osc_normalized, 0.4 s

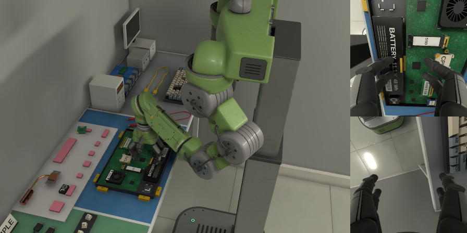R 138 -614 80, 0 0 -100, 96 -27 0, 126, tips 18 -74 147, 18 74 147, -18 74 147, -18 -74 147. L 312 69 40, -2 0 -100, 100 -1 -2, 64, tips 18 40 146, 18 -40 147, -18 -40 147, -18 40 147. Base. Camera -48 1121 1109, 18 -77 -62, -97 -25 2

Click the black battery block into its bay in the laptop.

[-0.009, 0.001, 0.003, 0.000, 0.000, 0.000, -1.00, 0.000, 0.000, 0.000, 0.000, 0.000, 0.000, 0.000, 0.000, 0.000, 0.000, 0.000, 0.000, -0.006, 0.001, -0.141, 0.000, 0.000, 0.000, -0.01, 0.000, 0.000, 0.000, 0.000, 0.000, 0.000, 0.000, 0.000, 0.000, 0.000, 0.000, 0.000, 0.000, 0.000, 0.000]
